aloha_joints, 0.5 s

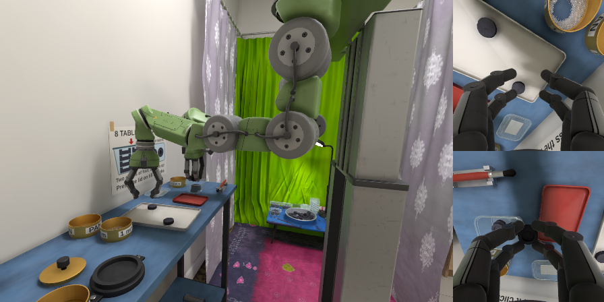R joints -13 -23 86 45 47 -140 -28, 473 -136 85, 0 -12 -99, -4 99 -12, 10, tips 18 -14 146, 18 12 146, -18 13 146, -18 -14 146. L joints -13 1 74 27 43 -127 -90, 556 98 81, 2 4 -100, 84 54 4, 35, tips 18 25 146, 18 -26 147, -18 -26 146, -18 26 146. Torso joints 692. Base. Camera 99 698 338, 27 -95 -15, -96 -28 3
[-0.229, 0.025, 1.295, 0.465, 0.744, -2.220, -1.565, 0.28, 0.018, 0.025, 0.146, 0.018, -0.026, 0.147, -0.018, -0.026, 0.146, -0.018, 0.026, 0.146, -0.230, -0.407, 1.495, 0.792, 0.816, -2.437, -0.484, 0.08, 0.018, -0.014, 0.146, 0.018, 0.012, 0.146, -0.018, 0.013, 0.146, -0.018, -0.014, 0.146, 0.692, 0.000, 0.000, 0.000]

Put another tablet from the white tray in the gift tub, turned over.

[-0.276, 0.081, 1.224, 0.451, 0.764, -2.182, -1.655, 0.28, 0.018, 0.026, 0.146, 0.018, -0.026, 0.146, -0.018, -0.026, 0.146, -0.018, 0.025, 0.146, -0.073, -0.321, 1.431, 0.787, 0.760, -2.433, -0.642, 0.00, 0.018, -0.011, 0.145, 0.018, 0.007, 0.144, -0.018, 0.009, 0.144, -0.018, -0.010, 0.145, 0.692, 0.000, 0.000, 0.000]
